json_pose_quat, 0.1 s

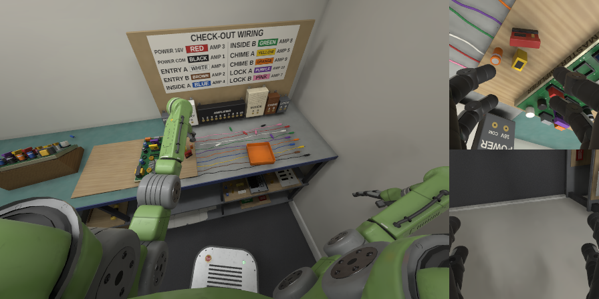R 316 -550 123, 0 1 -100, 98 20 1, 126, tips 18 -74 147, 18 74 147, -18 74 147, -18 -74 147. L 606 263 131, 18 22 -96, -77 64 0, 58, tips 18 37 146, 18 -37 146, -18 -37 146, -18 37 146. Base. Camera 103 -6 723, 62 6 -78, 9 -100 -1
{"right": {"position": [0.316, -0.550, 0.123], "rotation": [0.001, -0.631, -0.776, -0.005], "gripper": 0.126, "thumb": [0.018, -0.074, 0.147], "index": [0.018, 0.074, 0.147], "middle": [-0.018, 0.074, 0.147], "ring": [-0.018, -0.074, 0.147]}, "left": {"position": [0.606, 0.263, 0.131], "rotation": [0.129, -0.420, 0.896, 0.061], "gripper": 0.058, "thumb": [0.018, 0.037, 0.146], "index": [0.018, -0.037, 0.146], "middle": [-0.018, -0.037, 0.146], "ring": [-0.018, 0.037, 0.146]}, "base": [0.000, 0.000, 0.000]}

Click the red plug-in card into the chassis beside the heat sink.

{"right": {"position": [0.319, -0.544, 0.125], "rotation": [0.000, -0.631, -0.776, -0.001]}, "left": {"position": [0.608, 0.269, 0.128], "rotation": [0.127, -0.421, 0.896, 0.060], "thumb": [0.018, 0.038, 0.146], "middle": [-0.018, -0.036, 0.146]}, "base": [-0.004, -0.011, 0.002]}
